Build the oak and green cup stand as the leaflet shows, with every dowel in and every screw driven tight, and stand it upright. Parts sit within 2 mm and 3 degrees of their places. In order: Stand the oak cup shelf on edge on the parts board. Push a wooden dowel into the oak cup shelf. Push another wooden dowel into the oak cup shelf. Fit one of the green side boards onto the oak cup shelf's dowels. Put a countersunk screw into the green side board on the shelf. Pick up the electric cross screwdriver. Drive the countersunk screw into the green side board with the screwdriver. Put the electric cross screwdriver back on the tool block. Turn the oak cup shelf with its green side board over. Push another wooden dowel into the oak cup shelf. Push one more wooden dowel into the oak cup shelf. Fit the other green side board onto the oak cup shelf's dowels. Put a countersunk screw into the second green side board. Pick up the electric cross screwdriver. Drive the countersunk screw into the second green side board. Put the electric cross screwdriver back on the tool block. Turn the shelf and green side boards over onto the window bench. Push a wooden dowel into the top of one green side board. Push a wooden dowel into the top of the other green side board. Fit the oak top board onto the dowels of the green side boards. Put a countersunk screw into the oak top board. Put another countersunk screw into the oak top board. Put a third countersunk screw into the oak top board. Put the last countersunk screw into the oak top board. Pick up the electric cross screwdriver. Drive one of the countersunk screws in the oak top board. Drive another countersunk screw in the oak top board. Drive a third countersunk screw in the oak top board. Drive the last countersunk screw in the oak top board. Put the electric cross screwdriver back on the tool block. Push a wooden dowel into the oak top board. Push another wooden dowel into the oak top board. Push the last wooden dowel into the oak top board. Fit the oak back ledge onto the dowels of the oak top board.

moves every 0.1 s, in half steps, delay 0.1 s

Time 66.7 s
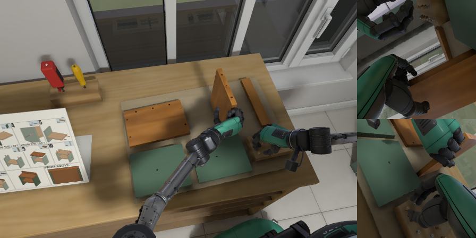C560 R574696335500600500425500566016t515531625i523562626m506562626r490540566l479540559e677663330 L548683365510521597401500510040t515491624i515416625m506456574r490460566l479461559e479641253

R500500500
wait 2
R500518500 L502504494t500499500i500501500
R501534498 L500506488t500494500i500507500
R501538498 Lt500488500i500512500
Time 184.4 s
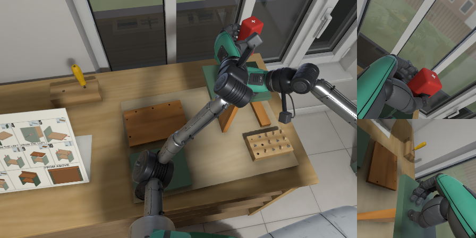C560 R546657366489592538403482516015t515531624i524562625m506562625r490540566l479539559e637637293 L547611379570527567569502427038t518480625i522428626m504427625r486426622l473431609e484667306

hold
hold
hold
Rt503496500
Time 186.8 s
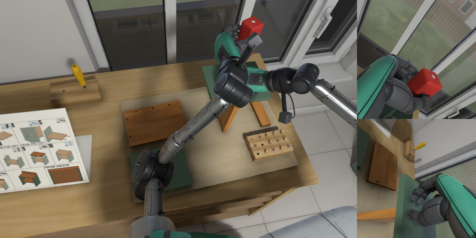C560 R546657366489592538403482516014t515533625i524562625m506562625r490540566l479539559e637637293 L547611379570527567569502427038t517480625i522428626m503427625r486426622l473431609e484667306

hold
Rt503496501
hold
hold
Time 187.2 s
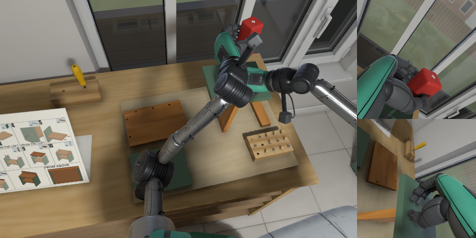C560 R546657366489592538403482516015t515532624i524562625m506562625r490540566l479539559e637637293 L547611379570527567569502427038t517480625i522428626m503427625r486426622l473431609e484667306

Rt503496501
hold
hold
hold
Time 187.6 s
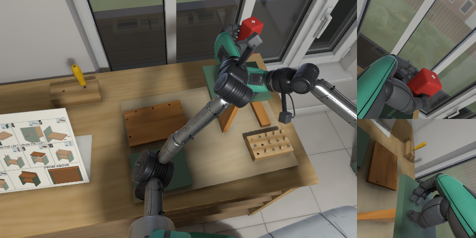C560 R546657366489592538403482516016t514531624i524562625m506562625r490540566l479539559e637637293 L547611379570527567569502427038t517480625i522428626m503427625r486426622l473431609e484667306

Rt503497501
hold
hold
hold
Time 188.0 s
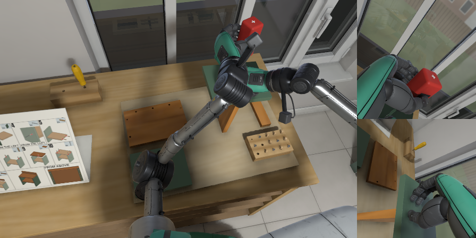C560 R546657366489592538403482516016t514531624i524562625m506562625r490540566l479539559e637637293 L547611379570527567569502427038t517480625i522428626m503427625r486426622l473431609e484667306

Rt503498501 Lt502484497m501504500r500502499
hold
hold
hold
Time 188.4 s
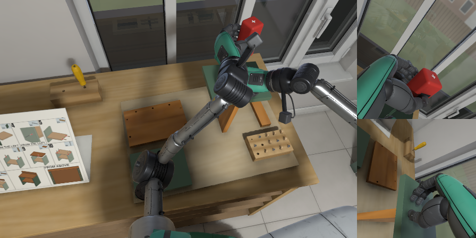C560 R546657366489592538403482516015t514531624i524562625m506562625r490540566l479539559e637637293 L547611379570527567569502427038t518480625i522428626m504427625r486426621l473431609e484667306

hold
hold
hold
L500492500
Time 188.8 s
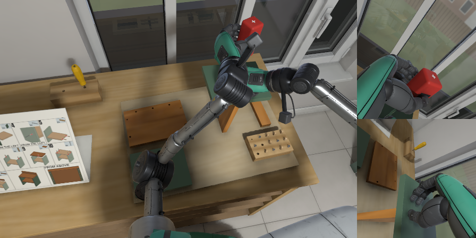C560 R546657366489592538403482516015t515532624i524562625m506562625r490540566l479539559e637637293 L547611379570527567569502427038t518480625i522428626m504427626r486426621l473431609e484667306

L500484500
R496510499503500502500 L497482501500502500500
R495510497508500503500 L496486502500504500500
R495512497511500502500 L493490503498506499500
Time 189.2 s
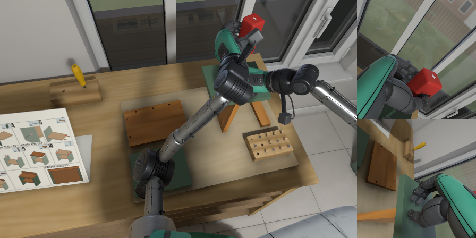C560 R546657366489591540403481515015t515532625i524562625m506562625r490540566l479539559e637637293 L547609379570527566568502427038t518480625i522428626m504427626r486426621l473431609e484666306

R496514499511500502500 L493494503499508497500
R496514499509500504500 L492496504499510497500
R496516499509500504500 L491500506499510497500
R494516501509500501500t503495501 L488500507499512497500e481502497
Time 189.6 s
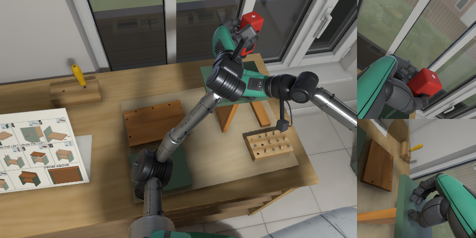C560 R545657365487587547403478514014t514533624i524562625m506562625r490540566l479539559e639638292 L546608379574526561563501423038t518480625i522428626m504427626r486426621l473431609e483666306

R494516501509500501500 L489500505499512497500
R494518501511500502500 L489500505499512497500
R496518499509500504500t503493501 L491500506499510497500
L495500504498506499500
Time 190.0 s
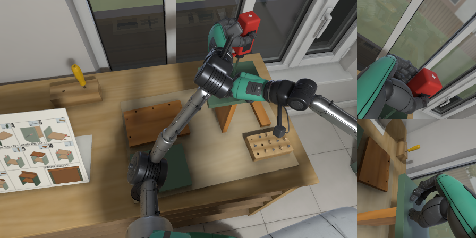C560 R543657365485583554404475512013t514534624i524562625m506562625r490540566l479539559e641640291 L544608380580525555557500418038t518480625i522428626m504427626r486426621l473431609e480667305

hold
Rt505493502
hold
Rt505492502
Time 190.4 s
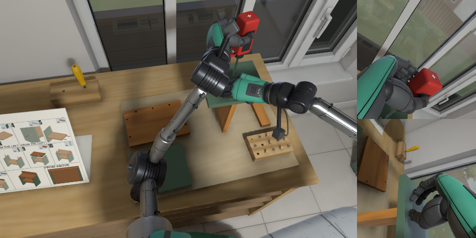C560 R543657364485582556404474511014t513533623i524562625m506562625r490540566l479539559e642640290 L543608380581525553555499417038t518480625i522428626m504427626r486426621l473431609e479667305

hold
Rt506492502 L499500504t502484497m500504498r500501500
L498502506
hold
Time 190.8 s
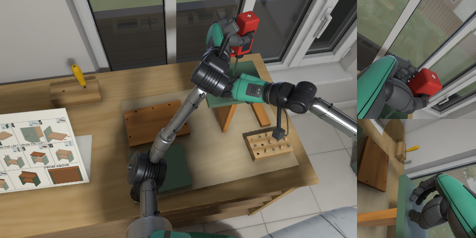C560 R543657364485582556404474511014t513532623i524562625m506562625r490540566l479539559e642640290 L543608380581525553555499417038t518480625i522428626m504427625r486426621l473431609e479667305

Rt507492503 L501500503
hold
hold
hold
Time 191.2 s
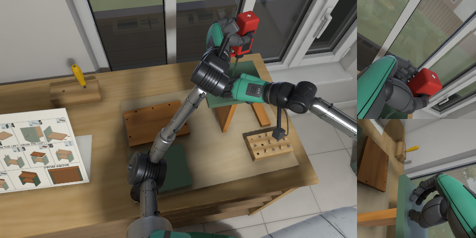C560 R543657364485582556404474511014t513533624i524562625m506562625r490540566l479539559e642640290 L543608380581525553555499417038t518480625i522428626m504427625r486426622l473431609e479667305

hold
hold
Rt507491502
hold
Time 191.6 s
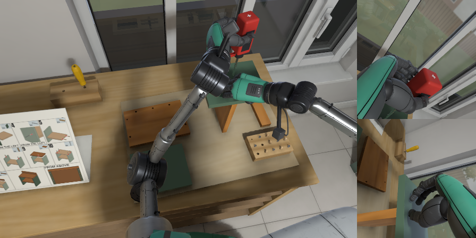C560 R543657364485582556404474511014t513533624i524562625m506562625r490540566l479539559e642640290 L543608380581525553555499417038t518480625i522428626m504427625r486426622l473431609e479667305

Rt508491502
hold
Rt508490501
hold
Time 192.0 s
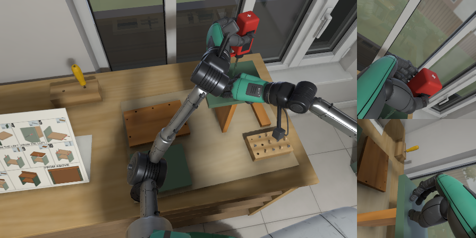C560 R543657364485582556404474511014t514533624i524562625m506562625r490540566l479539559e642640290 L543608380581525553555499417038t518480625i522428626m504427625r486426622l473431609e479667305

hold
Rt508491502
hold
hold
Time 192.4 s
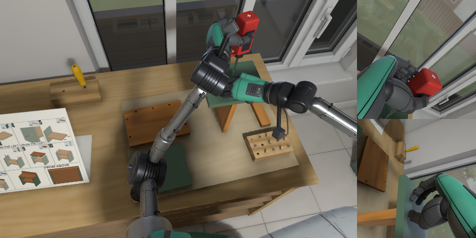C560 R543657365485582556404474511016t514531624i524562625m506562625r490540566l479539559e642640290 L543608380581525553555499417038t518480625i522428626m504427625r486426622l473431609e479667305

hold
hold
Rt509492502
hold
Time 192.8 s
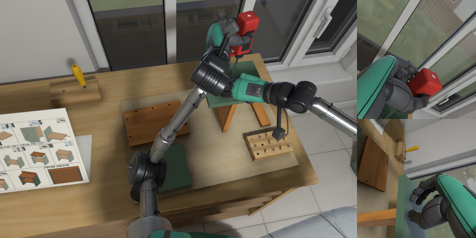C560 R543657365485582556404474511016t514531624i524562625m506562625r490540566l479539559e642640290 L543608380581525553555499417038t518480625i522428626m504427625r486426622l473431609e479667305

hold
hold
Rt509492503
hold
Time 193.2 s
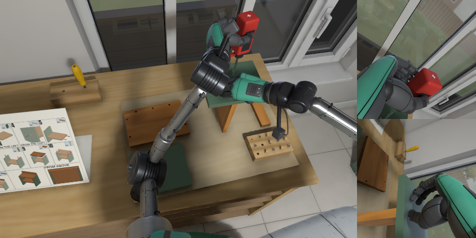C560 R543657365485582556404474511015t514532624i524562625m506562625r490540566l479539559e642640290 L543608380581525553555499417038t518480625i522428626m504427625r486426622l473431609e479667305

hold
hold
hold
hold
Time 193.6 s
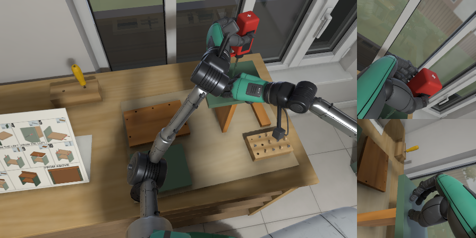C560 R543657364485581556404474511014t514533625i524562625m506562625r490540566l479539559e642640290 L543608380581525553555499417038t518480625i522428626m504427625r486426622l473431609e479667305

Rt508490501
L501502503502502501500
L499508504504502501500
L498512503506500502500
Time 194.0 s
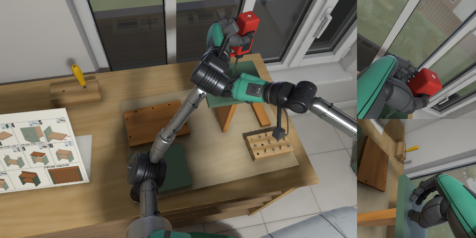C560 R543657365485581556404474511015t514532624i524562625m506562625r490540566l479539559e642640290 L544608380581525553555500416038t518480625i522428626m504427625r486426622l473431609e479667305

L498512503506500502500
L499510502505500503500
hold
hold
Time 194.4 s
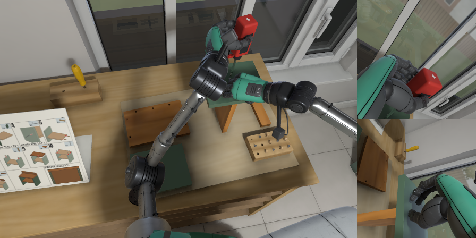C560 R543657365485581556404474511015t514532624i524562625m506562625r490540566l479539559e642640290 L543611380581524554555504416038t518480625i522428626m504427625r486426622l473431609e478670303

hold
hold
hold
hold
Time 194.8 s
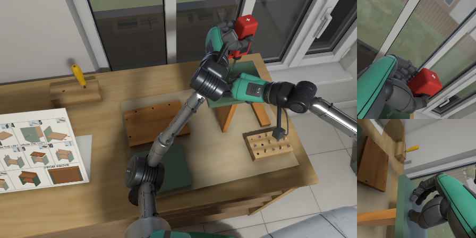C560 R543657365485581556404474511015t514531624i524562625m506562625r490540566l479539559e642640290 L543611380581524554555504416038t518480625i522428626m504427625r486426622l473431609e478670303

hold
hold
hold
hold
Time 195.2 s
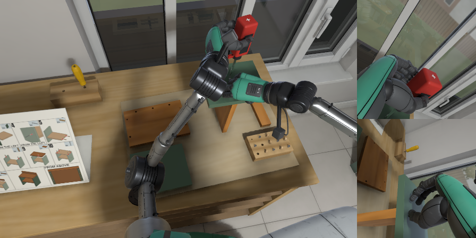C560 R543657365485581556404474511015t514531624i524562625m506562625r490540566l479539559e642640290 L543611380581524554555504416038t518480625i522428626m504427625r486426622l473431609e478670303

hold
Rt509492502
hold
hold
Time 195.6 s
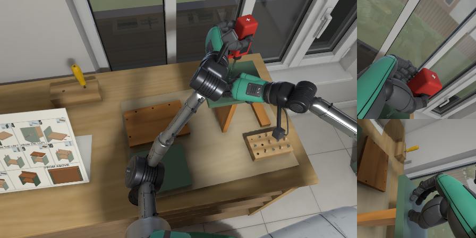C560 R543657365485581556404474511015t514532624i524562625m506562625r490540566l479539559e642640290 L543611380581524554555504416038t518480625i522428626m504427625r486426622l473431609e478670303

hold
hold
hold
hold
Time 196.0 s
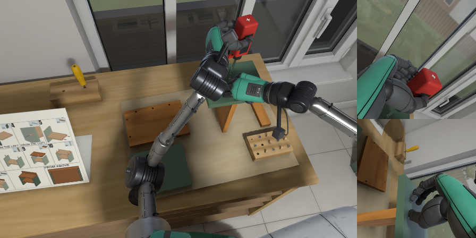C560 R543657365485581556404474511015t514532624i524562625m506562625r490540566l479539559e642640290 L543611380581524554555504416038t518480625i522428626m504427625r486426622l473431609e478670303

hold
hold
hold
hold
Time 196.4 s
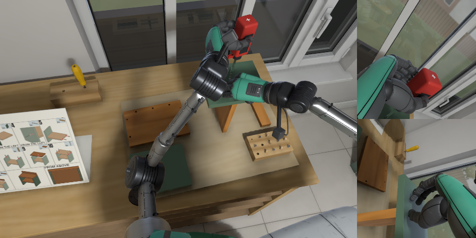C560 R543657365485581556404474511015t514532624i524562625m506562625r490540566l479539559e642640290 L543611380581524554555504416038t518480625i522428626m504427625r486426622l473431609e478670303

hold
hold
hold
hold
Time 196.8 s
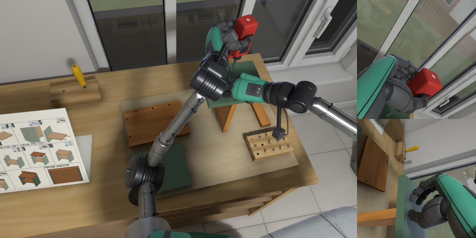C560 R543657365485581556404474511015t514532624i524562625m506562625r490540566l479539559e642640290 L543611380581524554555504416038t518480625i522428626m504427625r486426622l473431609e478670303

hold
hold
hold
Rt508491503
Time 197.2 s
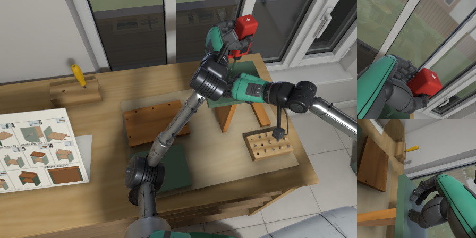C560 R543657365485581556404474511015t514532624i524562625m506562625r490540566l479539559e642640290 L543611380581524554555504416038t518480625i522428626m504427625r486426622l473431609e478670303

hold
hold
hold
hold
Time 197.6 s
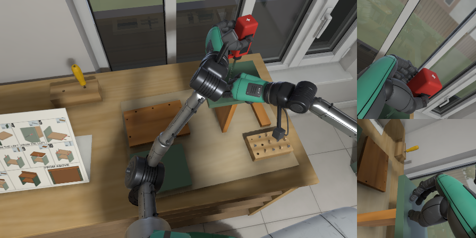C560 R543657364485581556404474511015t514532625i524562625m506562625r490540566l479539559e642640290 L543611380581524554555504416038t518480625i522428626m504427625r486426622l473431609e478670303

Rt509491501
hold
L501502503
L502502504
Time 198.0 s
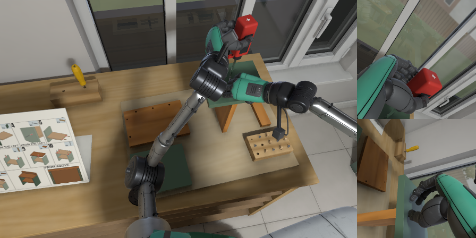C560 R543657365485581556404475511015t514532625i524562625m506562625r490540566l479539559e642640290 L543611380581524554555504416038t518480625i522428626m504427625r486426622l473431609e478670303

Rt508492501 L502504504
L502504504
L503508502
L502510501
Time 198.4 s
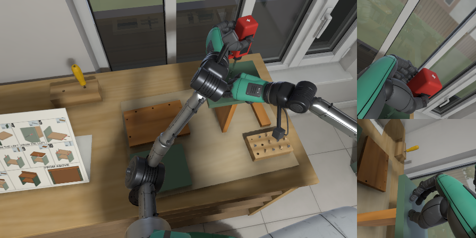C560 R543657365485582556404475511015t514532624i524562625m506562625r490540566l479539559e642640290 L544612381581524554555504416038t518480625i522428626m504427625r486426622l473431609e478670303

L501514503
Rt508491502 L499514502
hold
L501508503498500499500
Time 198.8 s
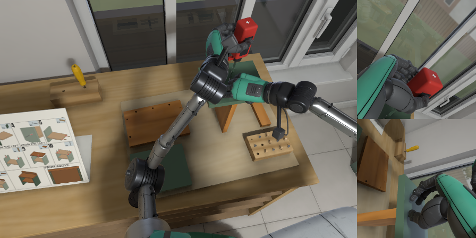C560 R543657365485581556404474511015t514531624i524562625m506562625r490540566l479539559e642640290 L544613380581524554555505416038t519480625i522428626m504427625r486426622l473431609e477672302

Lt499484497m500503500
hold
Rt508492502
hold
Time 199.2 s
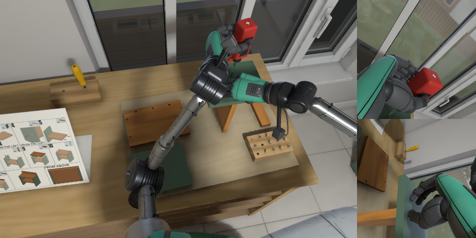C560 R543657365485581556404474511015t514531624i524562625m506562625r490540566l479539559e642640290 L544614380581523554555504417038t519480625i522428626m504427625r486426622l473431609e477672302

hold
Rt509492502
Lt499481496i500510498m500505499
L502508504t500476494i499513497m500506499r500502500
Rt509492502 L502512504
L501514506t500476494i499514497m500506499l500501500
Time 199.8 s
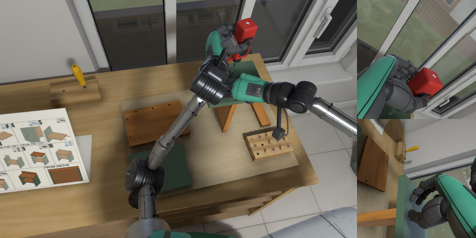C560 R543657365485581556404474511015t514532624i524562625m506562625r490540566l479539559e642640290 L544614380581524554555504417038t519480625i522428626m504427625r486426622l473431609e478672302

Rt509493502 L501516506t499476494m500507499
L501518506r500503500
L501518506
L502520508
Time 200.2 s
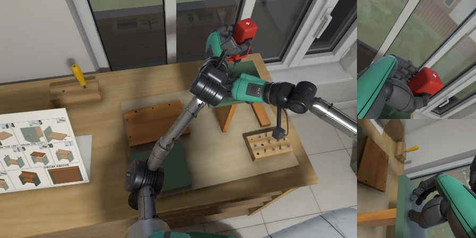C560 R543657365485581556404474511015t514532624i524562625m506562625r490540566l479539559e642640290 L544614380581523555555505417037t520480625i523428626m504427625r486426622l473432609e477673301

L502520508
L503520507
Lt496476494r500503499
hold
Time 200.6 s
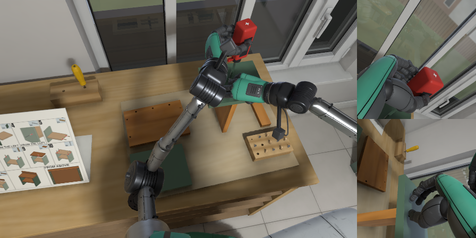C560 R543657364485581556404474511015t514532624i524562625m506562625r490540566l479539559e642640290 L543615380581522555555505417037t521479625i523428626m504427625r486427622l473432609e477674301

hold
hold
Rt509492502 Lt495476494r500502500
hold
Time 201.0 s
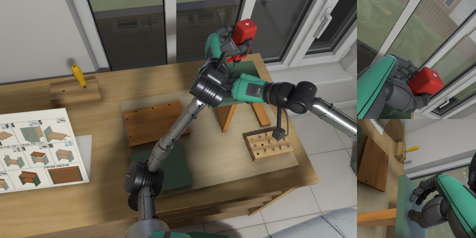C560 R543657364485581556404474511015t514532624i524562625m506562625r490540566l479539559e642640290 L543615380580522555555505417037t521480625i523428626m504427625r486427621l473432609e477674301

hold
hold
hold
Lt494476493
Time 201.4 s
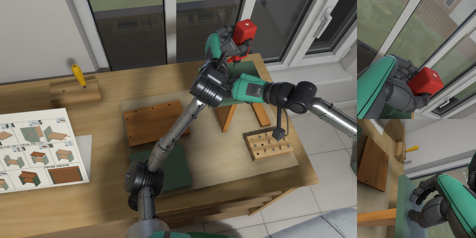C560 R543657364485581556404474511015t514532624i524562625m506562625r490540566l479539559e642640290 L543615380580522555555505417037t520480625i523428626m504427625r486427622l473432609e477674301

hold
hold
hold
hold
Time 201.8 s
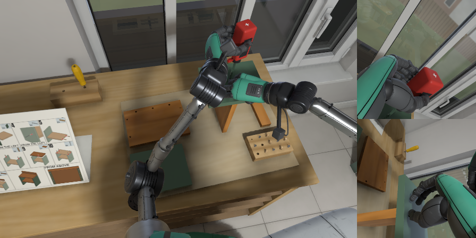C560 R543657364485581556404474511015t514532624i524562625m506562625r490540566l479539559e642640290 L543615380580523555555505417037t520479625i523428626m504427625r486427622l473432609e477674301

hold
hold
hold
Rt509491502 Lt493476493
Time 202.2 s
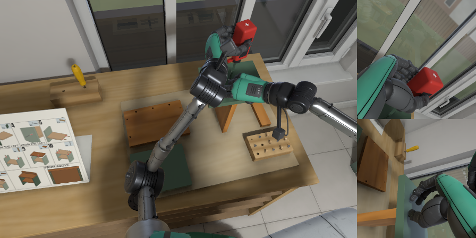C560 R543657364485581556404474511015t514532624i524562625m506562625r490540566l479539559e642640290 L543615380580523555555505417037t520479625i523428626m504427625r486427622l473432609e477674301

hold
hold
hold
hold
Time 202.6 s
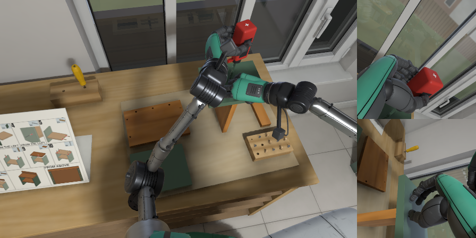C560 R543657364485581556404474511015t514532624i524562625m506562625r490540566l479539559e642640290 L543615380580523555555505417037t519480625i523428626m504427625r486427622l473432609e477674301

hold
hold
hold
hold
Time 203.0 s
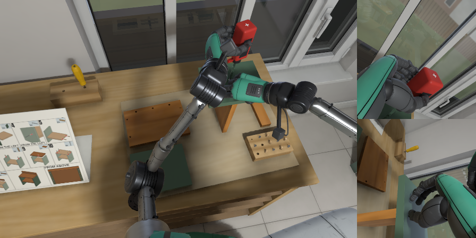C560 R543657364485581556404474511015t514532624i524562625m506562625r490540566l479539559e642640290 L543615380580523555555505417037t519480625i523428626m504427625r486427622l473432609e477674301

Rt509492501
hold
hold
hold
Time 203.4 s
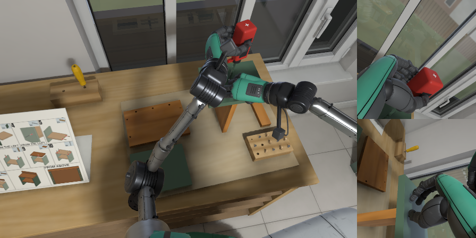C560 R543657365485581556404474511015t514532624i524562625m506562625r490540566l479539559e642640290 L543615380580523555555505417037t519480625i523428626m504427625r486427622l473432609e477674301

hold
hold
Lt492476493m501506498r501503499
hold
